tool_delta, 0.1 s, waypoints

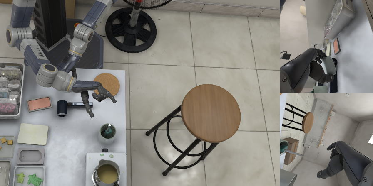R 65 1270 458, 58 31 -75, 81 -10 58, 59, tips 15 -4 124, 15 97 125, 6 43 74, -10 40 66, -22 39 60. L -86 1474 634, 19 79 -58, 81 21 55, 62, tips 15 -10 125, 20 -87 125, 4 -87 125, -12 -81 122, -28 -83 109. Camera 1560, 15 91 38, 99 -16 0

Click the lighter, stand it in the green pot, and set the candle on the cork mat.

R500500499501501499499t500500500i500500500m500500499r500500499l500500500 L483526499493519472486t501478497i500513499m500509499r500500500l500500500
